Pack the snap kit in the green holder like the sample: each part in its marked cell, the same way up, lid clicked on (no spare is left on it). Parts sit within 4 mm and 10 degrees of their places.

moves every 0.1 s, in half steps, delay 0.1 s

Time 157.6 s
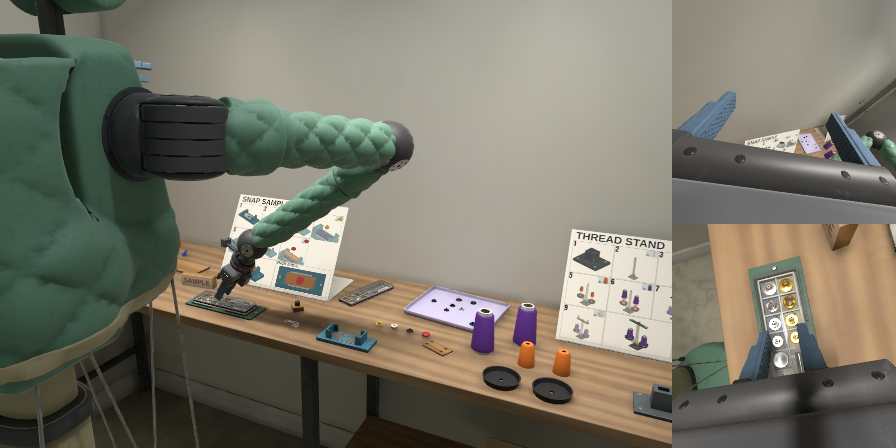C517 R412669624450582525545500589031e530548563 L352509693592512537539467414110e218546588

R501512497500502500500
R501512497
R501518497
R501524497
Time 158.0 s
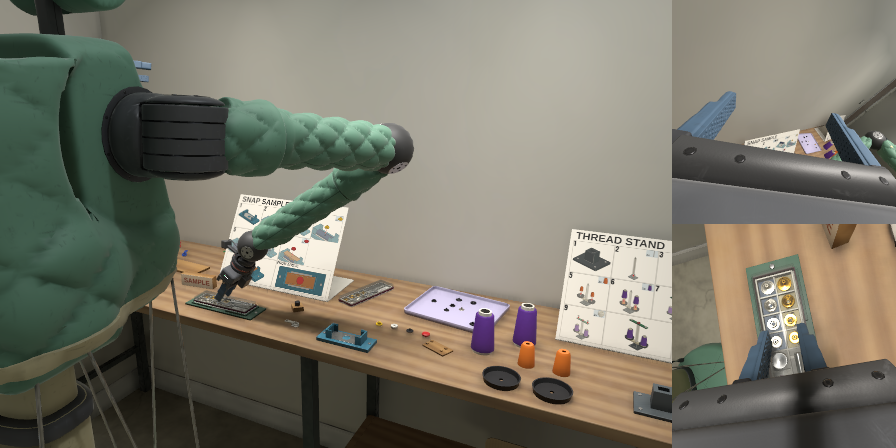C517 R412671624449582526546500589031e530549563 L352509693592512537539468414110e218546589

R501530497
R501534497e470500527
Re468498528
hold
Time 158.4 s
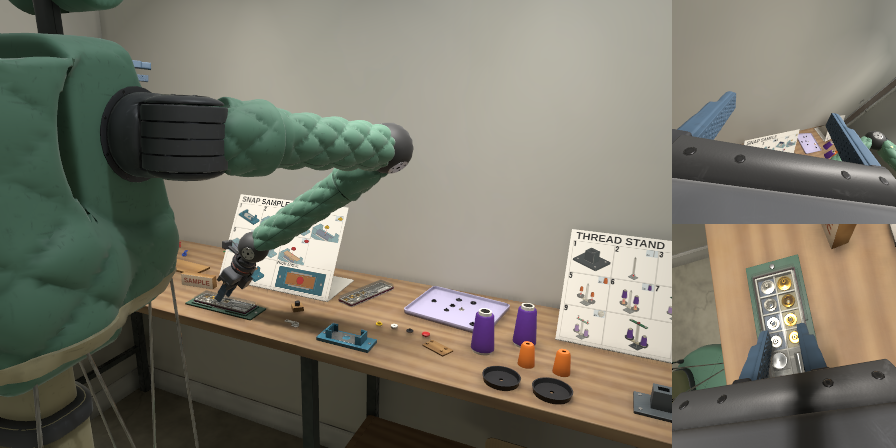C517 R412671624449582527546500589031e529548564 L352509692592512537539468414110e218547589

R501524497e474500522
R501514497e477494520
R500504496e481490518
R500496496e484484516
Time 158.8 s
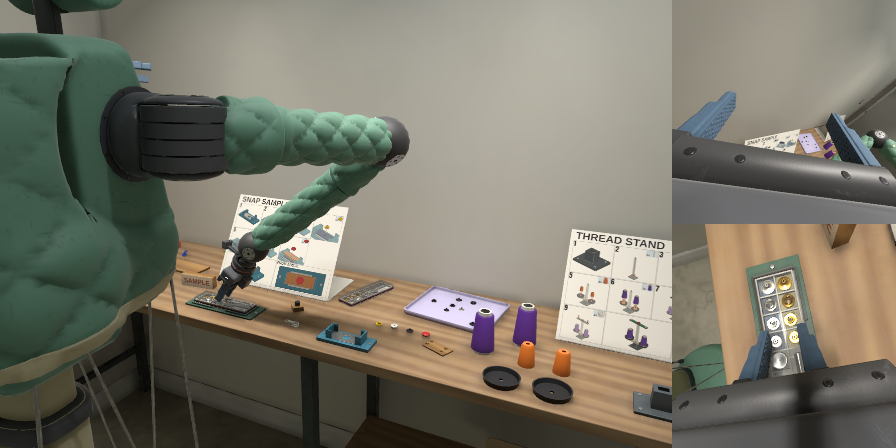C517 R412671624449582526546500589031e528546565 L352509693592512537539467414110e218547589

R500494496e487492513
R500494496e487492513
Re487492513
hold
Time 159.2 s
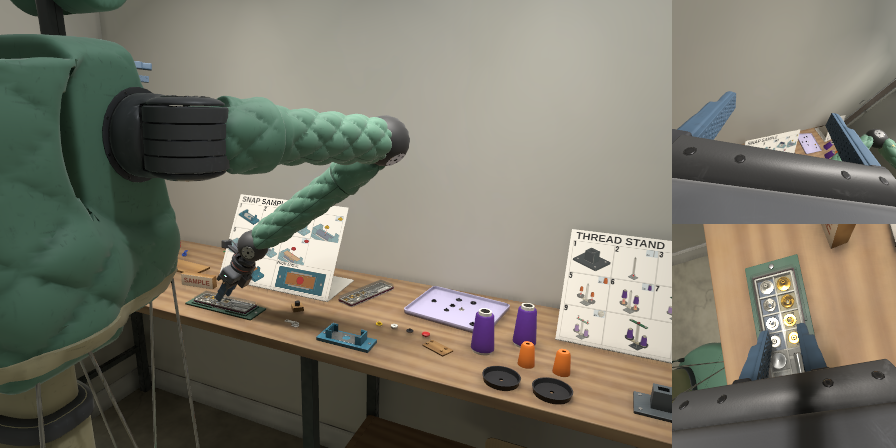C517 R412671624450583526546500589031e528545565 L352509693592512537539467414110e218547589

hold
hold
hold
R501500497
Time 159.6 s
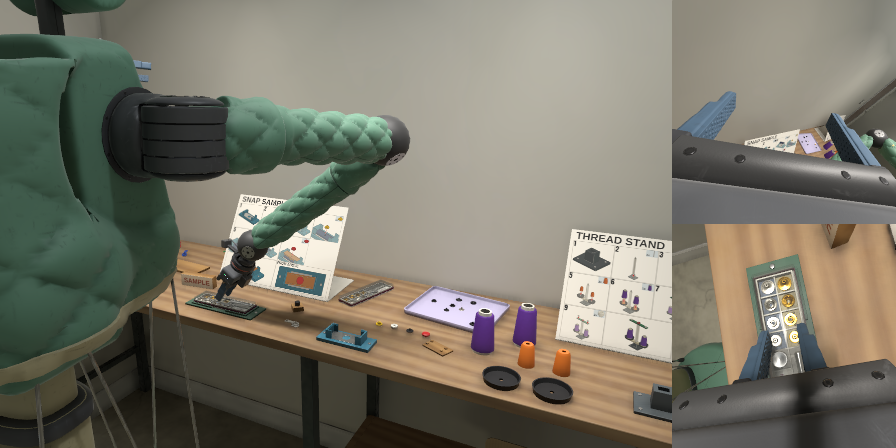C517 R412670624450583526546500589031e528545565 L352509693592512537539468414110e218547589

hold
R500498496
hold
hold
R501498495500500500538
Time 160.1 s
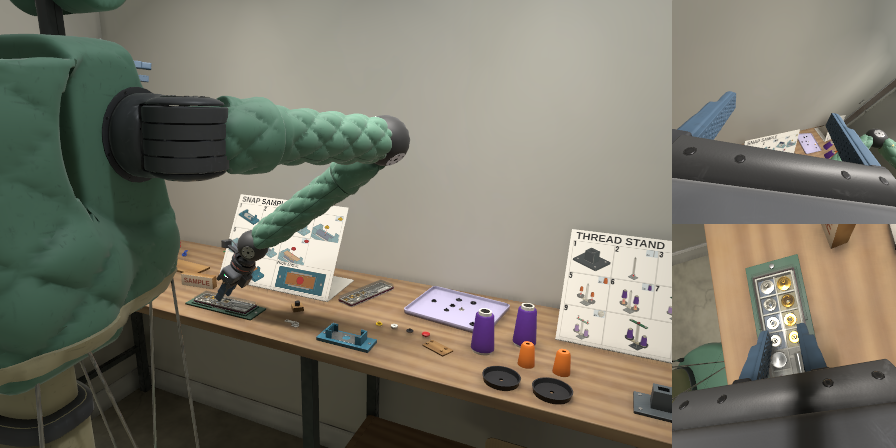C517 R412670624450583526546500589031e528545565 L352509693592512537539467414110e218546588

R505496492
hold
hold
hold
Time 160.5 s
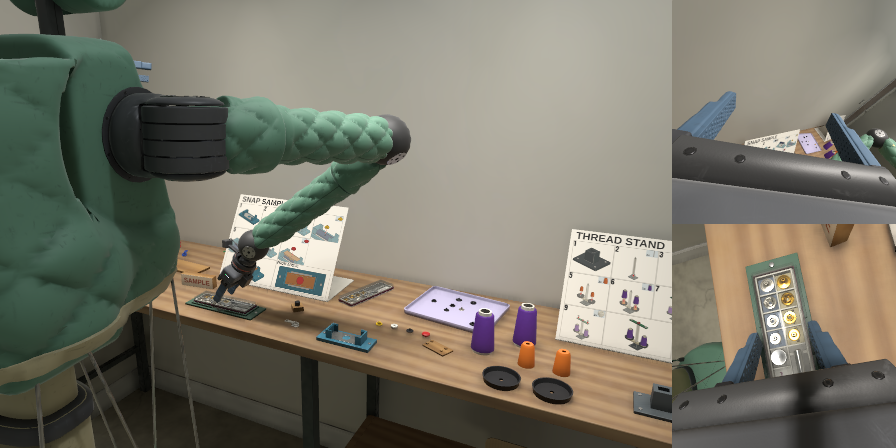C517 R413670623450583526546500589067e528545565 L352509693592512537539467414110e218547589

R500502496
R500506496
R500512496
R500512496
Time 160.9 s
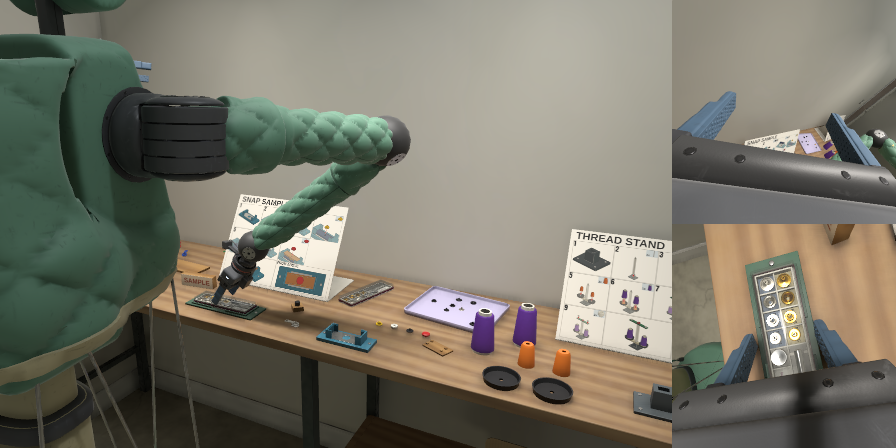C517 R413671623450583526546500589069e528545565 L352509693592512537539467414110e218547589

R500508496e487506510
R501502497
hold
R500498496
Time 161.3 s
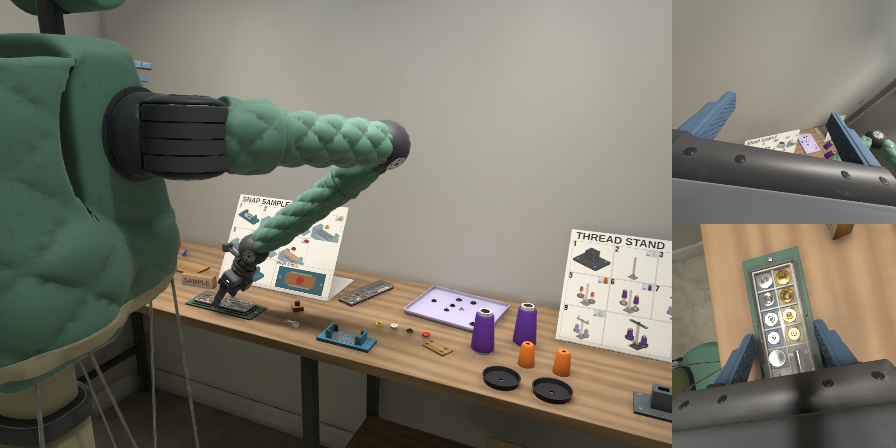C517 R413673623450583526546500589069e528548564 L352509693592512537539467414110e218546588

hold
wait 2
R501498497500500500497
hold
R500498496500500500497
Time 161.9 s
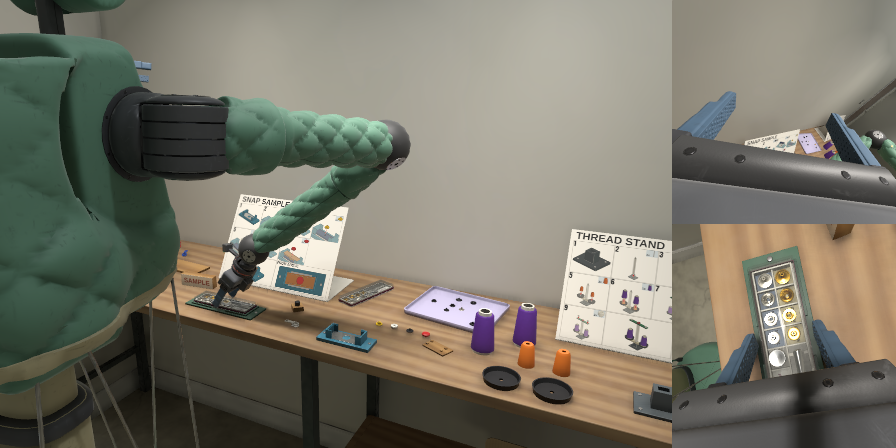C517 R413673623450583526546500589066e528548564 L352509693592512537539467414110e218546588

hold
R500498496500500500497
hold
R500498496501500502497
